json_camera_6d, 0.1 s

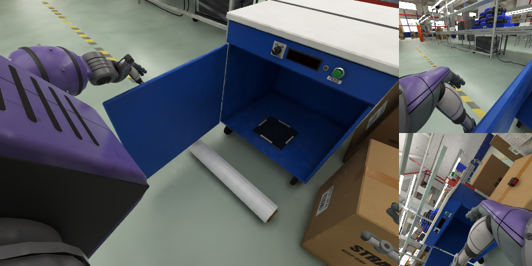R 330 156 328, -45 -69 57, 89 -28 37, 96, tips 15 -12 123, 21 106 124, 4 106 125, -13 107 122. L -206 -197 717, 47 34 81, 32 79 -52, 96, tips 14 6 125, 21 -106 124, 4 -106 125, -13 -107 122. Camera 975, 0 -67 -74
{"right": {"position": [0.330, 0.156, 0.328], "rotation": [0.096, -0.673, -0.733, 0.887, -0.277, 0.370], "gripper": 0.096, "thumb": [0.015, -0.012, 0.123], "index": [0.021, 0.106, 0.124], "middle": [0.004, 0.106, 0.125], "ring": [-0.013, 0.107, 0.122]}, "left": {"position": [-0.206, -0.197, 0.717], "rotation": [0.818, -0.510, -0.264, 0.324, 0.790, -0.521], "gripper": 0.096, "thumb": [0.014, 0.006, 0.125], "index": [0.021, -0.106, 0.124], "middle": [0.004, -0.106, 0.125], "ring": [-0.013, -0.107, 0.122]}}

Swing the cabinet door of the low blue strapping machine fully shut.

{"right": {"position": [0.330, 0.157, 0.328], "rotation": [0.096, -0.673, -0.733, 0.887, -0.277, 0.371], "gripper": 0.096, "thumb": [0.015, -0.012, 0.123], "index": [0.021, 0.106, 0.124], "middle": [0.004, 0.106, 0.125], "ring": [-0.013, 0.107, 0.122]}, "left": {"position": [-0.174, -0.171, 0.695], "rotation": [0.826, -0.479, -0.297, 0.283, 0.809, -0.516], "gripper": 0.096, "thumb": [0.016, 0.013, 0.123], "index": [0.021, -0.106, 0.124], "middle": [0.004, -0.106, 0.125], "ring": [-0.013, -0.107, 0.122]}}
